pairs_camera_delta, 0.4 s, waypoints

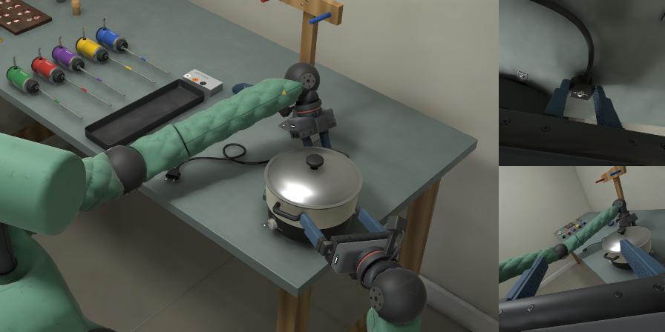R 152 94 1426, -39 -53 76, 90 -4 43, 110. L 180 -16 2050, 24 94 23, 83 -32 45, 37. Camera 1290, 3 -78 -62

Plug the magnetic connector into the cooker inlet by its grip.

R: position x=-1 y=-1 z=+0 rotation rx=+0.0 ry=+0.1 rz=-0.1 | L: position x=-139 y=+6 z=-58 rotation rx=+0.5 ry=-13.1 rz=-10.7 grip=-36
